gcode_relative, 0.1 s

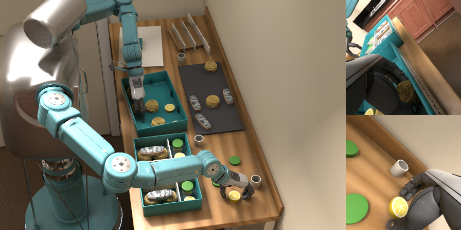R 633 -436 15, 0 0 -100, 100 -9 0, 54, tips 15 12 124, 21 81 125, 4 81 125. L 347 20 30, 0 0 -100, -14 99 0, 47, tips 15 -14 124, 22 -76 125, 4 -77 125. Base. Camera 273 -1357 1386, 11 69 -71, 99 -15 0

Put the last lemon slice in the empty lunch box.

T1 G91 G1 X0.0 Y0.0 Z0.0 A0.0 B0.0 C0.0 S37.1
T1 M100 (thumb) 0.0 4.6 0.0
T1 M100 (index) 0.0 -4.6 0.0
T1 M100 (middle) 0.0 -3.8 0.0
T2 G91 G1 X0.0 Y0.0 Z-0.6 A0.0 B0.0 C0.0 S33.5
T2 M100 (thumb) 0.0 4.5 0.0
T2 M100 (index) 0.5 -3.1 0.1
T2 M100 (middle) -0.4 -2.0 0.0
